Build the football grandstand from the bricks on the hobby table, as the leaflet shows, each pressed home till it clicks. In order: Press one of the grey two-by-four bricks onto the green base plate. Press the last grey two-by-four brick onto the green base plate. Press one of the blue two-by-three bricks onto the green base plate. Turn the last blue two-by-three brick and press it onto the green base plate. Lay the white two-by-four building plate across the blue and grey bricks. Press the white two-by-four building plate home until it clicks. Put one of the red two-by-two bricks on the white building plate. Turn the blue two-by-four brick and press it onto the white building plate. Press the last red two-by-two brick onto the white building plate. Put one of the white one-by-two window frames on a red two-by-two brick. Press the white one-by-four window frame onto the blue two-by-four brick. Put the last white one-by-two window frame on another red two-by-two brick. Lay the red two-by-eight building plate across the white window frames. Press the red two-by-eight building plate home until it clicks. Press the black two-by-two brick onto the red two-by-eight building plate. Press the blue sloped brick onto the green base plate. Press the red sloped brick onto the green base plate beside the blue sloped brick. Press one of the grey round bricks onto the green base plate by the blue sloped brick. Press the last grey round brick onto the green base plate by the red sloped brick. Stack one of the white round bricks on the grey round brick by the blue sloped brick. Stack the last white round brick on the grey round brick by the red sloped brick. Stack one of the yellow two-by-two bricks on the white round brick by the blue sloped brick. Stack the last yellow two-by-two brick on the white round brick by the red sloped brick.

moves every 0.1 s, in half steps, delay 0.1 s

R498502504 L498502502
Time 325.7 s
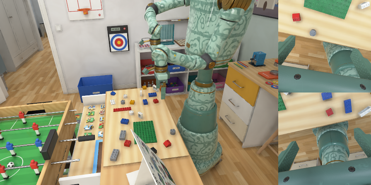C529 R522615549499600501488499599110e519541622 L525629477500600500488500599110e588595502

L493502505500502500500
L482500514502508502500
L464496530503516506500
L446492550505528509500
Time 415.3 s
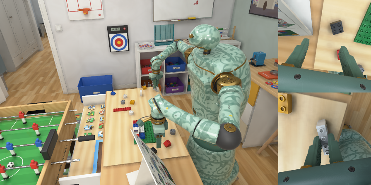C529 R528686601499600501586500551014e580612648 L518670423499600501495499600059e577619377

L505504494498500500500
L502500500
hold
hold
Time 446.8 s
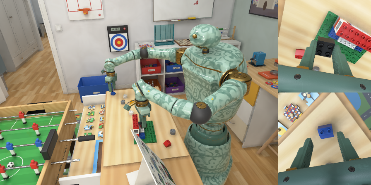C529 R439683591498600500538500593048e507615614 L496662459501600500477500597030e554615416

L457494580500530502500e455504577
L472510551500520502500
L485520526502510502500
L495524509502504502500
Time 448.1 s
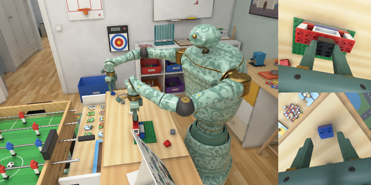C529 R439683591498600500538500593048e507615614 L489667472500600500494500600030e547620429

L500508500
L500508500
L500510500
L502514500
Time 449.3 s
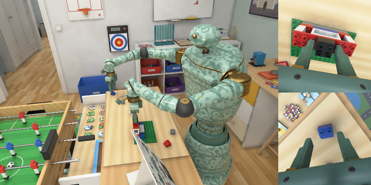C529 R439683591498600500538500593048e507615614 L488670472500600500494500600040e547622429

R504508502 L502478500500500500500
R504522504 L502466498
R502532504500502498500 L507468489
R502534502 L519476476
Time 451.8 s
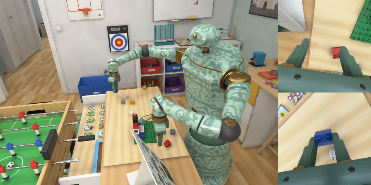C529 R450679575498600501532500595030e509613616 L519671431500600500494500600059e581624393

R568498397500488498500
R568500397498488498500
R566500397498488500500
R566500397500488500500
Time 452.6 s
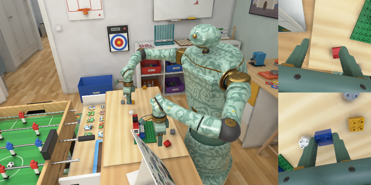C529 R479679530499600501514499599030e499614596 L519671431500600500494500600059e580624393

R566500397500488500500
R566500397498488500500
R568498399498488500500
R568498399498488498500
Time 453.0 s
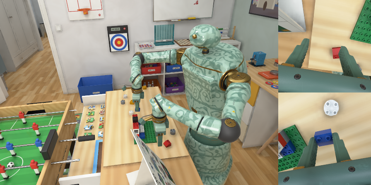C529 R494679507498600501505499600030e495616576 L519671431500600500494500600059e580624393

R566500401500488498500
R556500414500488500500
R546504429498490500500
R532520453
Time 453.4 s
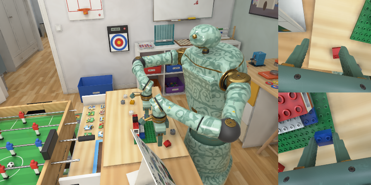C529 R507679487499600501496499600030e497617555 L519671430500600500494500600059e580624393

R517536476498498500500e509532477
R505536493
R502526498
R500514502
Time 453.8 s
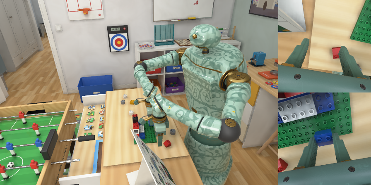C529 R511685482499600500494500600030e498622552 L519671431500600500494500600059e580624393

R500504502
hold
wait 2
R502504498500498500500
R502510498
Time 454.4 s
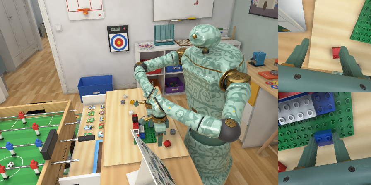C529 R511687482499600500494500600030e498623552 L519671431500600500494500600059e580624393

R502510498
R500508500
R500510500
R500514502
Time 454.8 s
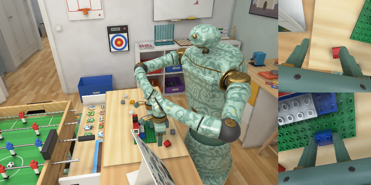C529 R511689481499600500493500600030e499624552 L519671431500600500494500600059e580624393

R500520502
R500520502
R500520502
hold
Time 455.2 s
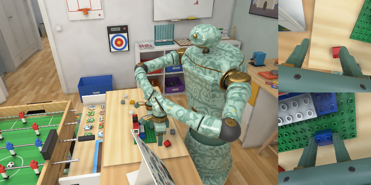C529 R511690481499600500493500600030e499625552 L519671431500600500494500600059e580624393

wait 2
R500510502
R500502502500500500510
R500500502500500500508
hold
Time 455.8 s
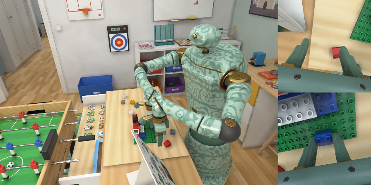C529 R511690481498600500494500600040e499624552 L519672430500600500494500600059e580624392

R502498500
R502496500
R502482500
R502466500500500498500
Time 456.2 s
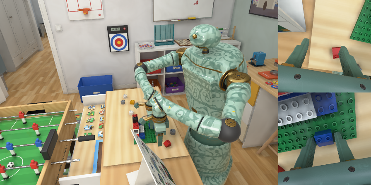C529 R511689482499600500493500600038e499623552 L519671430500600500494500600059e580624392

R502460500
R502464502
R500478502
R500492500
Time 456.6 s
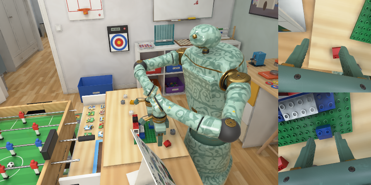C529 R511682482499600500493500600038e498620552 L519671430500600500494500600059e580624393

hold
hold
hold
B497506503
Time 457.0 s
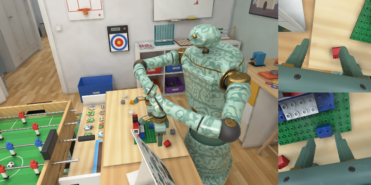C529 R511681481500600500494500600038e498619552 L519671431500600500494500600059e580624393

B491516508
B485526513
B481532517
B479535519
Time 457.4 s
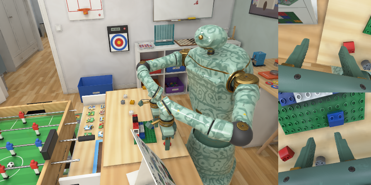C529 R519681472500600500491500600038e503619545 L529671422500600500491500600059e589624387

B480534518
B483530516
B487522512
B493512506
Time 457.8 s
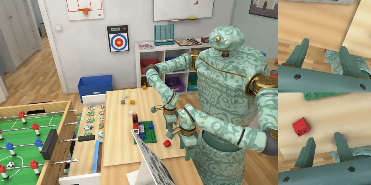C529 R536681457499600500485500599038e516619528 L548671407500600500486500599059e610624375

hold
hold
hold
hold
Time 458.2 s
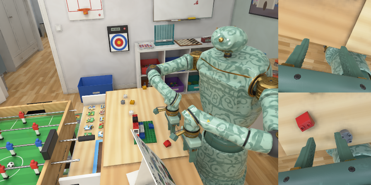C529 R537681456500600500485500599038e518619525 L550671406500600500486500599059e615624373

hold
hold
R500496502500500500509
R492482513500502500500
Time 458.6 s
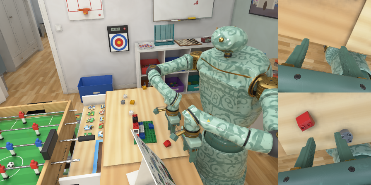C529 R537681456500600500485500599043e518619525 L550671405500600500486500599059e615624373

R481470528500504500500 L500498502500500500488
R462474550500508500500 L494498515500498500500
R445482572500514500500 L488498531500494500500
R434490587500516500500 L475498558500488500500
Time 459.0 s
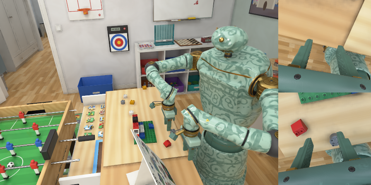C529 R529676466500600500491500600047e515615537 L548671409500600500484500599047e612624374

R429496594500518500500 L464500582500482500500
R426500598500518500500 L456508600500478500500
R426500598502518500500e505500599 L453518607500478500500e420508561
R428500598502518500500 L456536604500480500500e428522568
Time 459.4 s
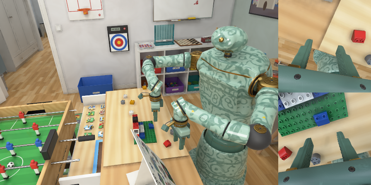C529 R513675487500600500505500600047e514614559 L539673429500600500469500595047e596623385

R428500598502518502500 L461552592500482500500e442530566
R426500598502518502500 L472546567500486502500e462530552
R426500596502518500500 L483532540500490502500
R428498596500518500500 L494516517
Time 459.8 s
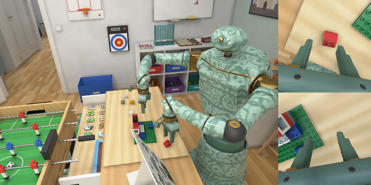C529 R497676509500600500519500598047e518613578 L532683445501600500458500591047e587629396

R428498596500518502500 L498504504
R426498596502518502500
R426498596502518500500
R426500596500518500500
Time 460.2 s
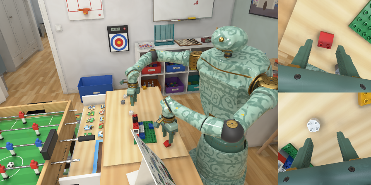C529 R480676531500600500532500595047e523612588 L532683445500600500458500591047e586629397

R426502596500518502500
R433516591502516502500
R440530580502514500500
R455534555500510500500
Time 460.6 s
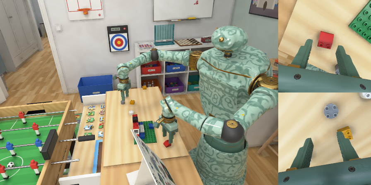C529 R465679551500600500544500590047e524614591 L532683445500600500458500591047e586629397

R474528533500506502500
R488514513
R498504502
hold
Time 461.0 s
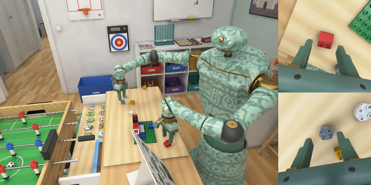C529 R462683555499600500546500589047e524615590 L532683445500600500458500591047e586629397

hold
L502512502500502500500
L500524504500504500500
L500532504500504500500
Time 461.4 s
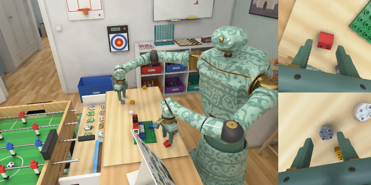C529 R462683555499600500546500589047e524615590 L532685445500600500459500591047e587630397

L500534502
L500524500
L500510500
hold
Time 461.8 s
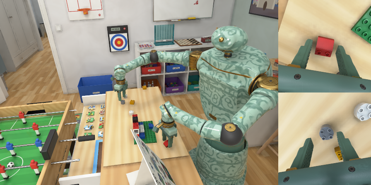C529 R462683555499600500546500589047e524615590 L532691446500600500460500592047e587634398

hold
L502498500500500500460
L502498500500500500460
L502498500500500500469
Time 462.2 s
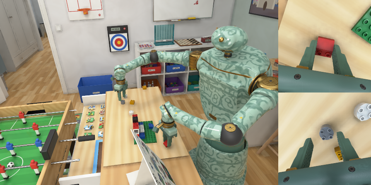C529 R462683555499600500546500589047e524615590 L532691446500600500460500592031e587634398

hold
hold
L500500500
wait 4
L500482502500512502500
L497464506500526500500
L493460509500546500500
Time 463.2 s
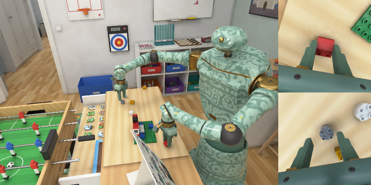C529 R462683555499600500546500589047e524615590 L532689446500600500466500594030e586633398

L488468513500566500500
L486482517500580500500
L484494518500588500500
L486500518500590500500e489524529
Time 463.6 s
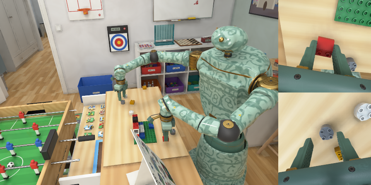C529 R462683555499600500546500589047e524615590 L529683449500600500518500598030e584633402

L484500518500590500500e491526529
L484500518500592500500e491520529
L484498518500592500500e491516529
L486498518500590502500
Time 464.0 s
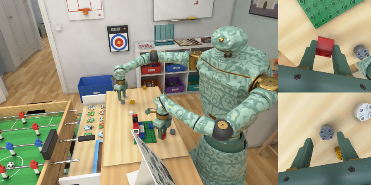C529 R462683555499600500546500589047e524616590 L525684453501600500577499564030e581637409

L486500518500592502500
L484500518500592500500
L484500518500592500500
L484498518500590500500
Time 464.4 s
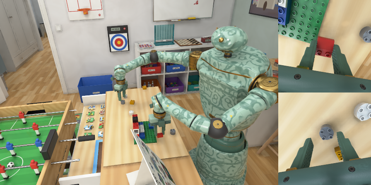C529 R462683555499600500546500589047e524616590 L521684457501600500600499499030e579640416

L486498518500590500500
L486500518500592502500
L484500518502592502500
L484498518502592500500
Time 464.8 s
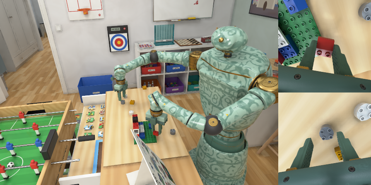C529 R462683555499600500546500589047e524616590 L518684461501600500581499442030e577641421

L486498517500588500500
L486498515500578502500
L488500513500566502500
L495502509500544500500
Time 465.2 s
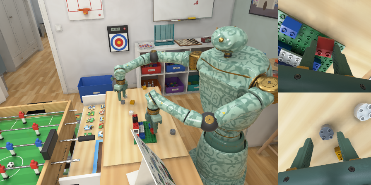C529 R462683555499600500546500589047e524616590 L514684465500600500523500403030e575641429

L497506506500524500500
L500514502
L500518500
L500512500
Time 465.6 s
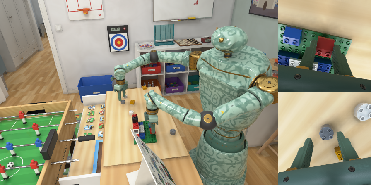C529 R462683555499600500546500589047e524616590 L513685466501600500507500400030e576642430

hold
L502498500
hold
hold
L502504502500502500500
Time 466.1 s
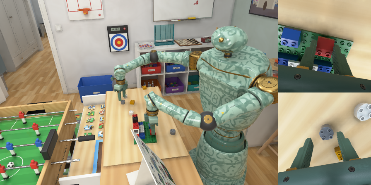C529 R462683555499600500546500589047e524616590 L513687466500600500507500400030e576643430

L500508504
L500508504
L502508502
L502510500
